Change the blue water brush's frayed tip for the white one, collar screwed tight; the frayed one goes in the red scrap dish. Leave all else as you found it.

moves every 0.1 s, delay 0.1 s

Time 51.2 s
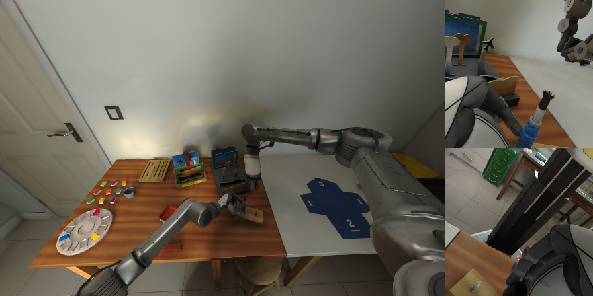C536 R535631363500600500483500401014t516535633i526565635m507564635r489546560e597560334 L523660353578562495493500400019t515474634i516425635m507453577r489456569e418636271

R534498529500536500500t500518494 L499472499t500501500i500499500m500500503
R531498526501532500500t499516495 L499473498t500497500i500503500m500500502r500500501
R526498523501528500500t499515495m500494497 L499476499i500504500
R519499516501521500500t499513496i498491497 L499485499
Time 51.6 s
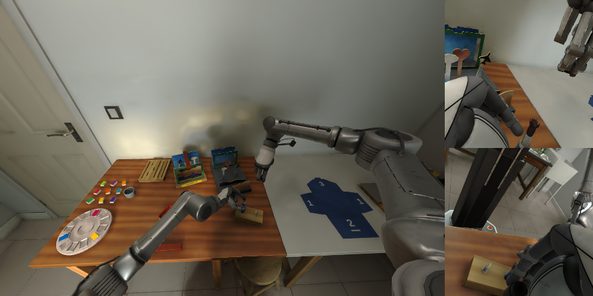C536 R549630375500600500439500421014t516535634i526565636m506564635r489546560e607558329 L522650353578562495493500400017t515473634i516426635m507453580r489457571e417635272

R513499511501515500500t499513496m500495498 L499493499t501497500i500504500
R507499506501508500500t499513496 L499498498t500501500i500501500
R502499501500503500500t499513496 Lt501489498i502512497m500500498r500500499
Rt499513496 Lt500500501i500501500m500499500r500500501
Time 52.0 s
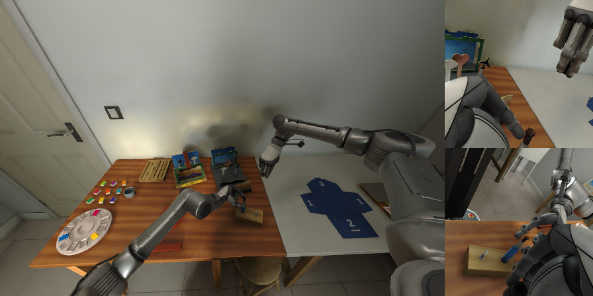C536 R554630379500600500425500434014t516535634i525565636m507564635r489546560e611558326 L522647353578562495493500400013t515470634i517429635m507453580r489457571e416634273

Rt498513496 Lt499500500i499500500r500500501
Rt498512496 L500499499t500488496i501512496m500500499r500500498
Rt498512496 Lt500501500i499498500m500500501r500500499
Rt498512496i499492497 Lm500500501
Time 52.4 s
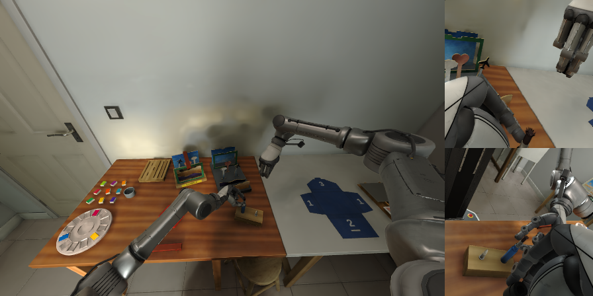C536 R554630379500600500425500434014t516535634i525565636m507564635r489546560e611558326 L523647353578562495493500400000t517462632i518439633m507453579r489457570e416634273

Rt499515496i499491497 L500499499i499491503r500500501
Rt499517495i498490497m500494498 Lr500500501
Rt499518494i498490496m500493497 Li500499500
Rt499517494
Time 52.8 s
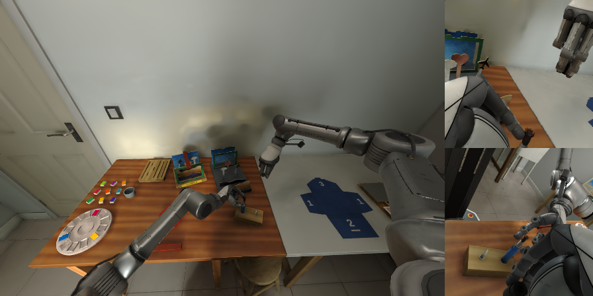C536 R554630379500600500425500434014t516535634i526565636m507564635r489546560e611558326 L523647353578562495493500400011t515469634i517430636m507453581r489457571e416634274

Rt498515495i498490496m500494497
Rt498514496i498491497m500495498 Lt500499500i500501500
Rt498515495i498490497m500494498 L500499499500500499500t501496500i500503500
Rt498517494m500494497
